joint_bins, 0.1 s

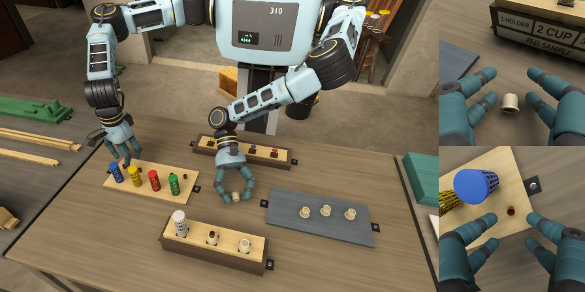R joints 84 61 -98 90 -93 77 -37, 501 -340 49, 0 0 -100, -39 -92 0, 34, tips 19 -25 131, 19 25 131, -19 25 131, -19 -25 131. L joints 87 -5 -125 80 -139 86 40, 556 16 32, 76 35 -55, 42 -91 0, 36, tips 19 26 131, 19 -26 131, -19 -26 131, -19 26 131. Torso joints 670. Base. Camera 946 75 598, -70 -19 -69, -25 97 -1

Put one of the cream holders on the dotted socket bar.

128 128 128 128 128 128 128 78 128 128 128 128 128 128 128 128 128 128 128 128 129 134 136 126 141 120 115 82 128 128 128 128 128 128 128 128 128 128 128 128 128 128 128 128
